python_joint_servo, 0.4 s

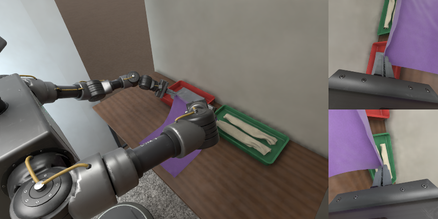R joints 83 12 -121 61 -26 -30 -133, 785 -155 1035, 75 0 -66, 66 0 75, 2. L joints 50 17 -37 51 -37 -15 149, 785 157 1036, 66 -50 -56, -65 0 -76, 2. Torso joints 937. Base. Camera 166 -509 1755, 45 57 -68, 73 -68 -9
right.servo_j([1.441, 0.205, -2.117, 1.062, -0.460, -0.520, -2.318])
right.gripper.move(0.002)
left.servo_j([0.874, 0.297, -0.640, 0.883, -0.652, -0.255, 2.594])
left.gripper.move(0.002)
torso.move(0.937)
base.move(0.000, 0.000, 0.000)

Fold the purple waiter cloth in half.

right.servo_j([1.451, 0.224, -2.113, 1.121, -0.477, -0.551, -2.301])
right.gripper.move(0.000)
left.servo_j([0.843, 0.319, -0.627, 0.963, -0.665, -0.292, 2.623])
left.gripper.move(0.000)
